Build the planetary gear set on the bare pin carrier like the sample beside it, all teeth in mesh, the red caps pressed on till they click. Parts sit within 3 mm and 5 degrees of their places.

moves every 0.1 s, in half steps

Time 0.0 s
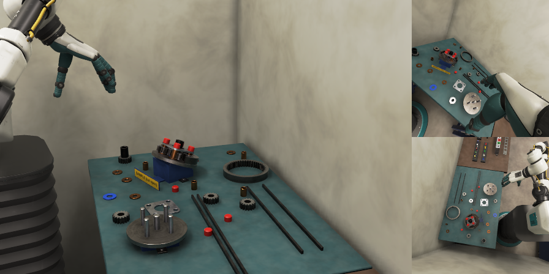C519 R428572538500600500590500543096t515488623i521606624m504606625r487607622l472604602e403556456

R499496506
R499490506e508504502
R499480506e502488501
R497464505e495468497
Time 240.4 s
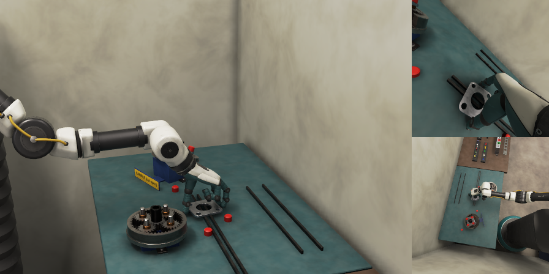C519 R496657559500600500590500543089t515494625i523596627m506600625r490541566l479539560e396600539

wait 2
Ri501505498
hold
Rt500504500i501504498m500495500
Ri500503498
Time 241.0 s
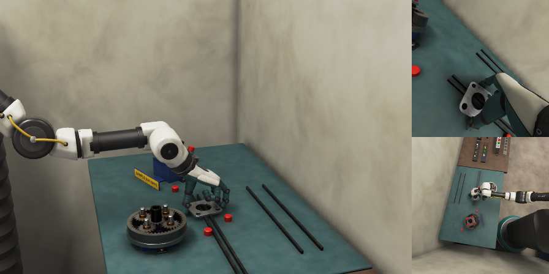C519 R495657559500600500590500543087t515495625i524596627m506598625r490540566l479539560e396600539

Ri500503498m500495500
Rt500503499i500504498m500495500
Rt500504500i500504498m501495500
Rt500504500i500508498m501495500
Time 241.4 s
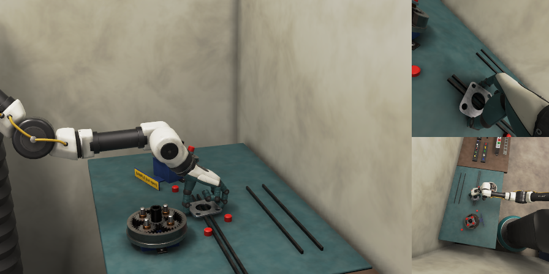C519 R495657559500600500590500543080t515499624i523595627m506593625r490540566l479539560e396600539

Rt500501500m500499500
Rt500507501i500504499m500497500r500500499l500500499
Rt500513501i500497501m500495500r500500497l501500497
Rt500516501i500494502m500493500
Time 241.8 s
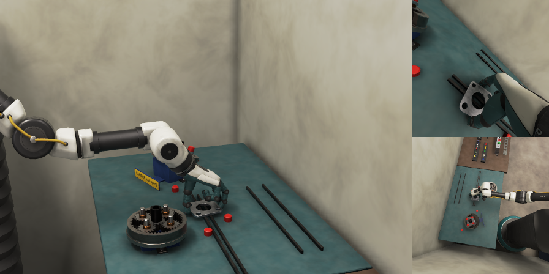C519 R495657559500600500590500543079t516502625i523600626m506593625r490540565l479539558e396600539

R497488501m500492499r500500497l501500497
R497474501t500512500m500490499r500500497l501500497
R495456496m500488499r500500497
R488444488500502500500r500500497l500500498
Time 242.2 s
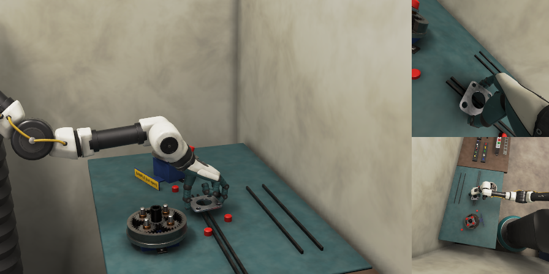C519 R495652559500600500591500542077t516503625i523597627m506594625r490540561l479539555e395600538

R476436471500504500500r500500497l500500498
R460434453500506500500
R448436436500508500500t499512500r500501497l500501498
R441440428500510500500
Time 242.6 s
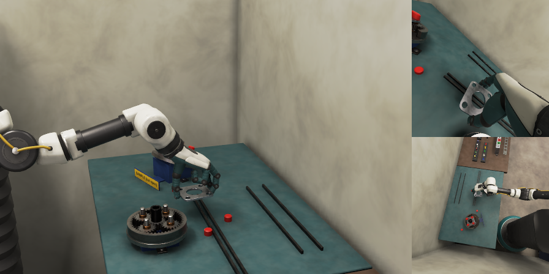C519 R488641549500600500592500538077t516503625i523597627m506594625r490540558l479540552e389604527

R439446423499512502500
R438450420499512502500
R439458423500512500500r500501499l500501499
R440466426500510500500
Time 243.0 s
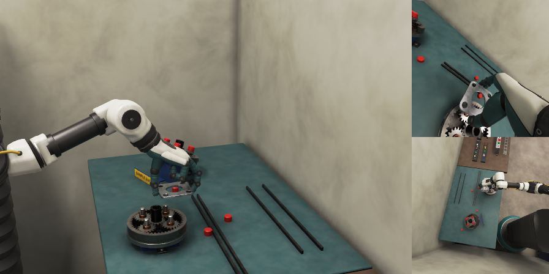C519 R476632534501600500595499531077t516503625i523597627m506594625r490541557l478541551e380603505

R446480435
R456498447502504501500t499512500r499502499
R468516463
R480526477
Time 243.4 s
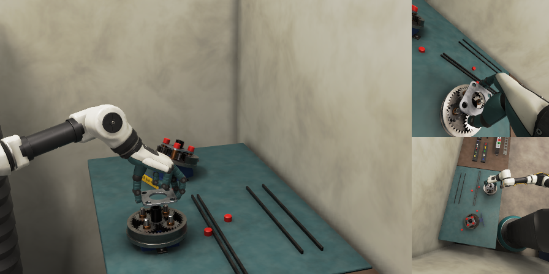C519 R468633524500600501596499528077t516503625i523597627m506594625r490543556l478541551e372594486

R491522491499502502500
R496512498
hold
R499498502
hold
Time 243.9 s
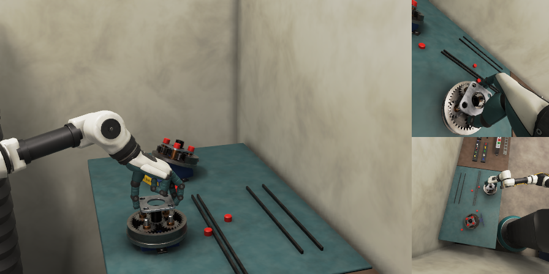C519 R468636523500600500596500527077t516503625i523597627m506594625r490543556l478541551e370594485

hold
hold
R501498503
hold
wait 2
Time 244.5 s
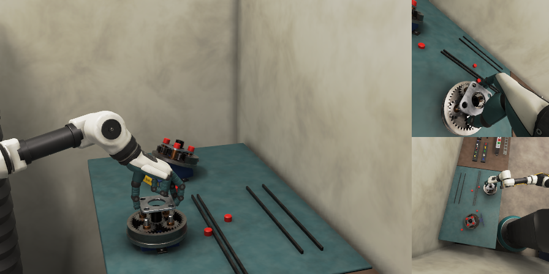C519 R468636523500600500596500527077t516503625i523597627m506594625r490543556l478541551e371594485

R497502503501498498500
R497506503503498499500
R495510502504498500500
R497508503504498500500
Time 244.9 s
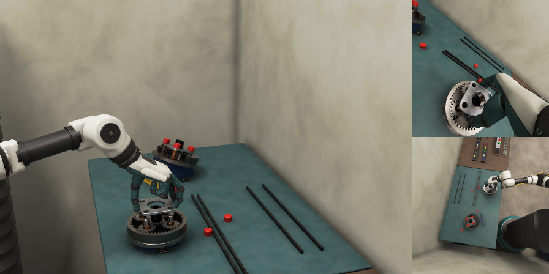C519 R467638523500600502596499528077t516503625i523597627m506594625r490543556l478541551e370594485

R497508501
R499508502
R499510502
R498508504t498511500i501499500
